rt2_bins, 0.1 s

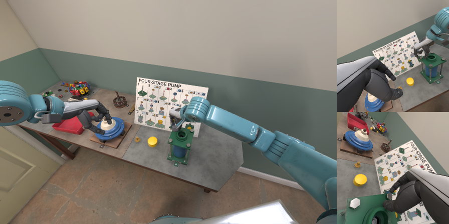R 484 -127 191, 0 0 -100, 96 28 0, 14, tips 16 26 125, 16 68 126, 6 44 74. L 418 141 341, -14 -31 -94, -91 42 0, 15, tips 15 -26 125, 15 -68 126, 7 -44 74. Base. Camera 113 -16 684, 68 -14 -72, -20 -98 0

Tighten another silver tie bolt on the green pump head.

0 128 128 128 127 128 164 216 128 128 128 128 128 128 128 128 128 128 128 128 128 128 128 214 128 128 128 128 128 128 128 128 128 128 128 128
